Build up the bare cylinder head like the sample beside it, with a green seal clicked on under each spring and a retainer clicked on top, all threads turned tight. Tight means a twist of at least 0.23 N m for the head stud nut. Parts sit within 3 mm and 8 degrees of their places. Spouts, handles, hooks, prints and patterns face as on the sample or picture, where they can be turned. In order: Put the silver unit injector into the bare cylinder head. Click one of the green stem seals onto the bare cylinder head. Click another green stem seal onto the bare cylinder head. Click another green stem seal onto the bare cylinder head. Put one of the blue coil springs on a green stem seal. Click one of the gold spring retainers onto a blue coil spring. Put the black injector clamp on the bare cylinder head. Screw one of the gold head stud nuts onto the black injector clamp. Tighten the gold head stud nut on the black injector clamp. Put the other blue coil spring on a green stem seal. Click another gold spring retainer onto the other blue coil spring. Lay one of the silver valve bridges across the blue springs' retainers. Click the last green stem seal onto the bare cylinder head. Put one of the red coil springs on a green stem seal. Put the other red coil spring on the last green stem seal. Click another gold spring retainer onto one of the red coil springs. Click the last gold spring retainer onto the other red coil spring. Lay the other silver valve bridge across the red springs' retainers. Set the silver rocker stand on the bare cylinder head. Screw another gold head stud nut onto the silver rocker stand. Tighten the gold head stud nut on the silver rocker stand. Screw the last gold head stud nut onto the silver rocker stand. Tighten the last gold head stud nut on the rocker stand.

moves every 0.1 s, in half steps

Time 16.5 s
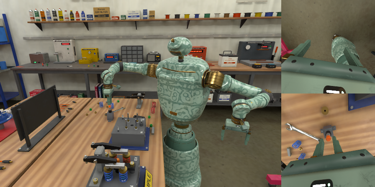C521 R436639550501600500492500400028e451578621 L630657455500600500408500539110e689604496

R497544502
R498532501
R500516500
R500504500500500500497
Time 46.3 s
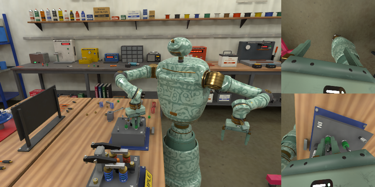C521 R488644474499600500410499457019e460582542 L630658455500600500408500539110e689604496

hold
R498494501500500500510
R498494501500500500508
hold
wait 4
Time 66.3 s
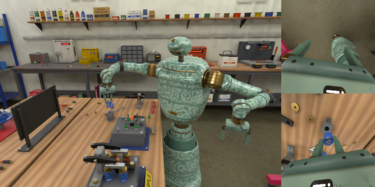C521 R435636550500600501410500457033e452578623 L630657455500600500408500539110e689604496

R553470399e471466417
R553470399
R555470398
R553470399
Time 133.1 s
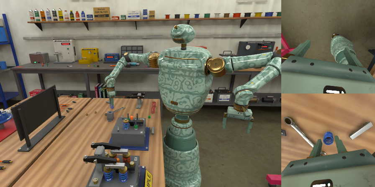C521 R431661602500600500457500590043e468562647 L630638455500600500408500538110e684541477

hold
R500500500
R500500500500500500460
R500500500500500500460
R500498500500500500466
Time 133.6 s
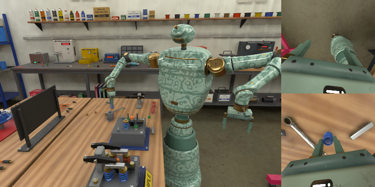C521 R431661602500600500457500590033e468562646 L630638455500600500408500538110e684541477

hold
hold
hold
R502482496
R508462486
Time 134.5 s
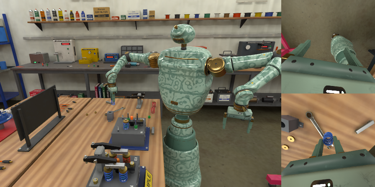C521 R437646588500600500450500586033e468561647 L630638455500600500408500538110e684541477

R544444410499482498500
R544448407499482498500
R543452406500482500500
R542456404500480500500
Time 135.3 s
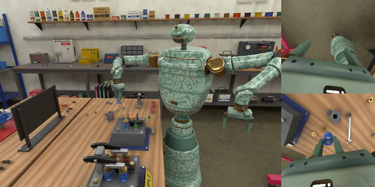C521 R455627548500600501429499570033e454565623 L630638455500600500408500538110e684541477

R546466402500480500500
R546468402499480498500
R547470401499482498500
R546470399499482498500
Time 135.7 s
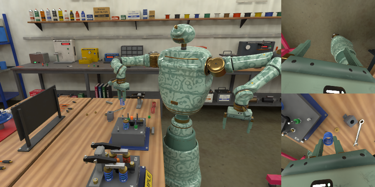C521 R464621527500600501420500560033e448565601 L630638455500600500408500538110e684541477

R546472399498482501500
R548476398498480501500
R548478398500482500500
R548480398499482498500
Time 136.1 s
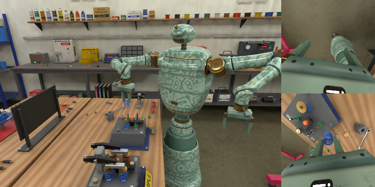C521 R473617509500600501413499550033e450562577 L630638455500600500408501538110e684541477

R548484398497482499500
R548490398497480499500
R546496399498482501500
R544504403498484501500
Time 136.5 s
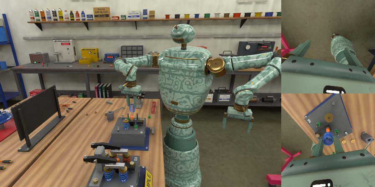C521 R484614485500600501407499536033e459560555 L630638455500600500408500538110e684541477

R535512420
R524518443
R510518470
R502516492
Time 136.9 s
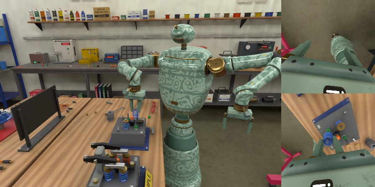C521 R488617474499600501406499534033e467561544 L630638455500600500408500538110e684541477

R498512501
hold
R498502501
hold
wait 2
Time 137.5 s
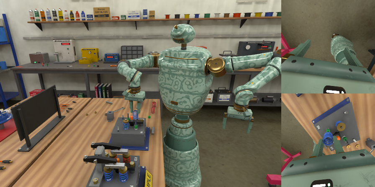C521 R488619474499600500406499534033e467563544 L630638455500600500408500538110e684541477

R501506502
R503516501497498499500
R501532502
R499544503
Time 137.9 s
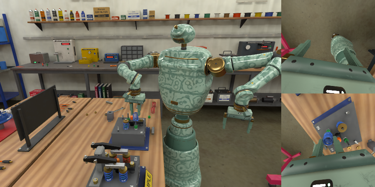C521 R488624474500600499406500533033e466565544 L630638455500600500408500538110e684541477

R498556501
R500558500
R500550500
R501538502
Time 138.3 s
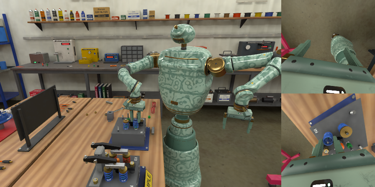C521 R488635474500600499406500533033e467572544 L630638455500600500408500538110e684541477

R501522502
R500514500
hold
hold
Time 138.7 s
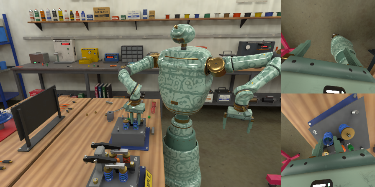C521 R488638474500600499406500533033e468574544 L630638455500600500408500538110e684541477

hold
R499500503500502500510
R499500503500502500509
hold
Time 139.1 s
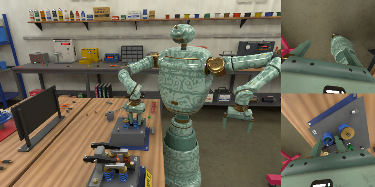C521 R488638475500600499406500534042e467574544 L630638455500600500408500538110e684541477

R500500500
R500482500
R500450500
R495426515
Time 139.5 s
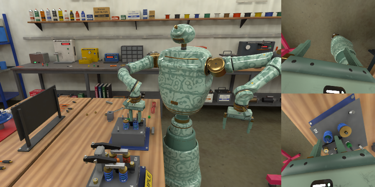C521 R488631475500600499406500534042e467571544 L630638455500600500408500538110e684541477

R488424538500506500500
R474446565500512500503
R463476586500516500500
R458504596502518499504
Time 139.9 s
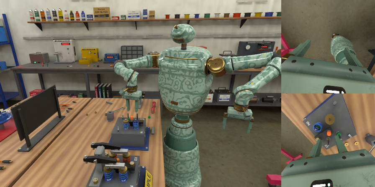C521 R483622486499600498409500541045e458565556 L630638455500600500408500538110e684541477

R457520599503520501500
R458528600503520501500
R460534599502520499500
R459542598502520499504
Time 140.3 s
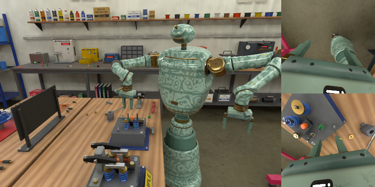C521 R474629509500600499416500555050e451568576 L630638455500600500408500538110e684541477

R459546593502518499500
R462550591502518499500
R463554588503520501500
R463560586501520502503
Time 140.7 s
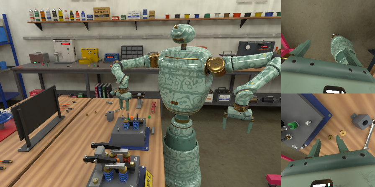C521 R467638526500600500423500564050e449572596 L630638455500600500408500538110e684541477

R465564580500520500500
R469570575500518500500
R471576567502518499500
R477572551502512499500
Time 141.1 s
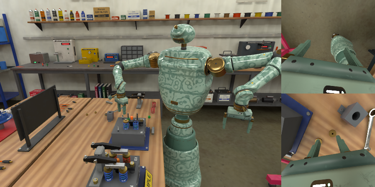C521 R460655543501600500434500575053e451576610 L630638455500600500408500538110e684541477

R486558534500506500500
R493540519
R496524509
R499512503
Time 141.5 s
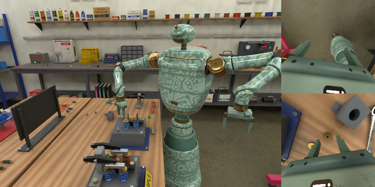C521 R458662546501600500435500576053e452579613 L630638455500600500408500538110e684541477

R500508500
hold
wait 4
R502500499
hold
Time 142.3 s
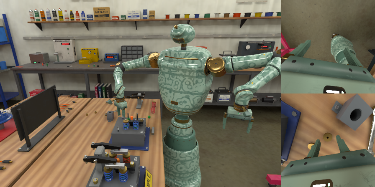C521 R458663546501600500435500576053e453579613 L630638455500600500408500538110e684541477

hold
hold
R502514499501500502495
R503528498501500502491
R503530498
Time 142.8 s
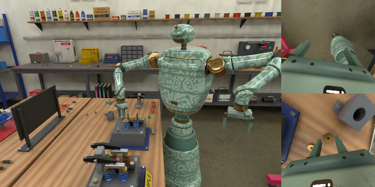C521 R459665546500600500434500576043e453581612 L630638455500600500408500538110e684541477

R503524501500502500500
R503514501
hold
hold
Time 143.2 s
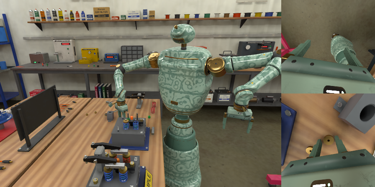C521 R459670546500600500435500576044e453582611 L630638455500600500408500538110e684541477

R498498501500500500460
R498498501500500500460
R500500500500500500462
hold
hold
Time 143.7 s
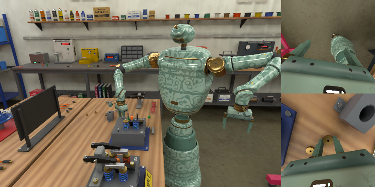C521 R459670546500600501435500576033e453582611 L630638455500600500408500538110e684541477

hold
R502482496
R505460490
R511436477
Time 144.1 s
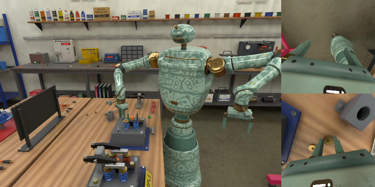C521 R459666545500600500435500576033e453581611 L630638455500600500408500538110e684541477

R516420462
R521412450
R526410442
R528412438
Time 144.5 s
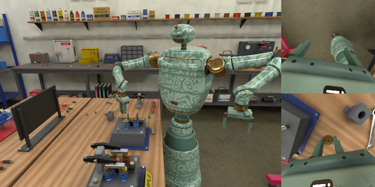C521 R464646533500600500435499576033e450577605 L630638455500600500408500538110e684541477

R530416435
R532422429
R532428422
R534436418
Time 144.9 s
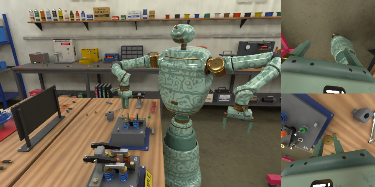C521 R469632520499600501435499576033e449572590 L630638455500600500408500538110e684541477

R537442414
R538452409
R540464405
R542480404
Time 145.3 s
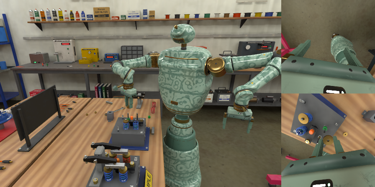C521 R477622501499600501435499576033e453568569 L630638455500600500408500538110e684541477

R543492401497500499500
R541508402
R539520406
R530524426
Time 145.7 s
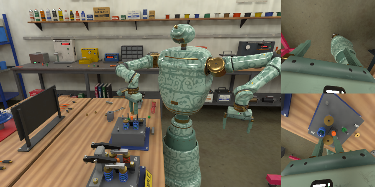C521 R486623479499600501435499576033e462568550 L630638455500600500408500538110e684541477

R521524450
R509520476
R502518492
R498512501
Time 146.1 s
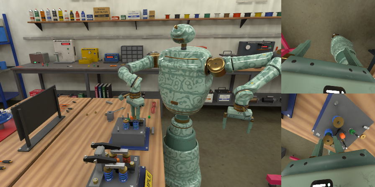C521 R488627474499600500435499576033e467570544 L630638455500600500408500538110e684541477

hold
hold
R500500500
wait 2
R499500503
R499502503
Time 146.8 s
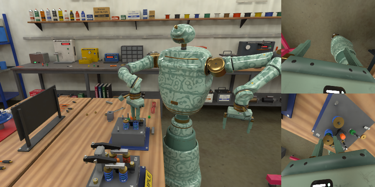C521 R488628474499600500435500576033e467571544 L630638455500600500408500538110e684541477

R499504503
R501506502
R501508502
R501510502
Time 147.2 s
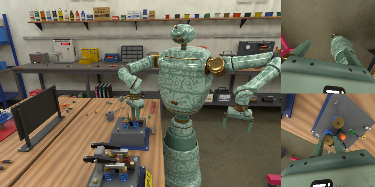C521 R488629474499600500435500576033e467571544 L630638455500600500408500538110e684541477

R500514500
R500516500
R500516500
R498514501
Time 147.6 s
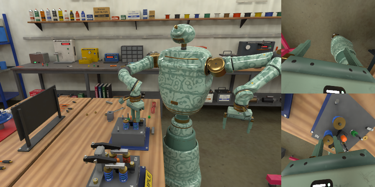C521 R488633474499600500435499576033e468573544 L630638455500600500408500538110e684541477

hold
hold
R500500500
hold
R500500500501500502510
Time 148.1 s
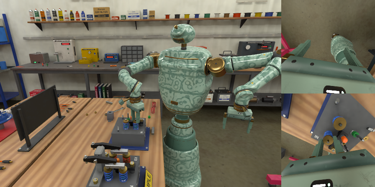C521 R488634474499600500435499576033e468574544 L630638455500600500408500538110e684541477

R500500500500500500507
R501500502500500500500
hold
R501496502
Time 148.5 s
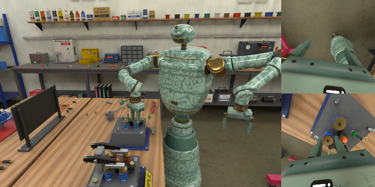C521 R488634474499600500435499576040e468574544 L630638455500600500408500538110e684541477

R500486500
R500476500
R500482500
R500492500
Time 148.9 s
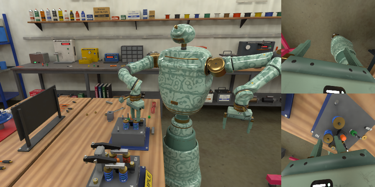C521 R488631474499600500435499576040e468572544 L630638455500600500408500538110e684541477

hold
R500498500500500500473
hold
hold
hold
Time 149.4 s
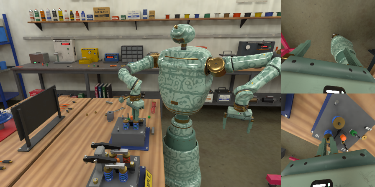C521 R488631474499600500435499576013e468572544 L630638455500600500408500538110e684541477

R501500502
R501506502
R498514501
R498522501
R500526500
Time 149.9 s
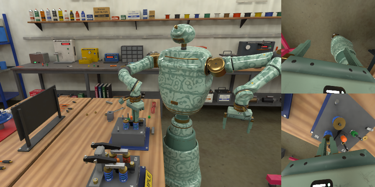C521 R488633474499600500435499576013e468573544 L630638455500600500408500538110e684541477

R501528502
R501536502
hold
R500536500
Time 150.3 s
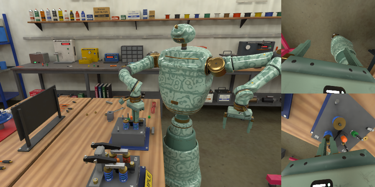C521 R488633474499600500435499576013e468573544 L630638455500600499408500538110e684541477

hold
hold
R500500500
R499466505
R490436522500506500500
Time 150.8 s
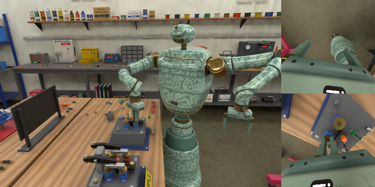C521 R488631474499600501435499576013e467572544 L630638454500600500408500538110e684541477

R483426548498514501503
R469456575500520500500
R455490595502524499500
R450510606502526499500
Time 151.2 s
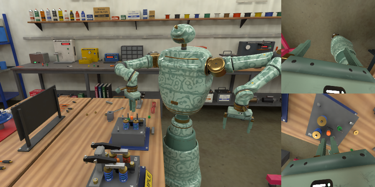C521 R482622488499600500446499584016e458567557 L630638455500600500408500538110e684541477

R450514610500526500504
R453516611502526499500
R452518609502526499500
R451522607502526499500
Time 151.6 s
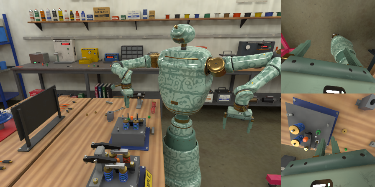C521 R472625510499600500462500592020e450570580 L630638455500600500408500538110e684541477

R451522607502528499503
R452522609502528499500
R452522609503526501500
R452524606501526502500
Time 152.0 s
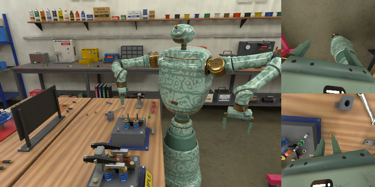C521 R462630533500600500480500598023e449571604 L630638455500600500408500538110e684541477

R451524605500526500504
R452524606500526500500
R452526606502526499500
R451526605502526499500
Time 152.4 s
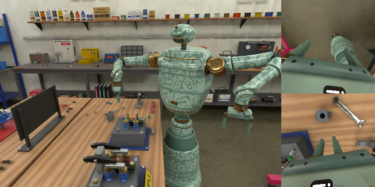C521 R452635555500600500500500600027e455568627 L630638455500600500408500538110e684541477

R452526602501524502504
R453526604501524502500
R454528605500526500500
R453528604500526500500
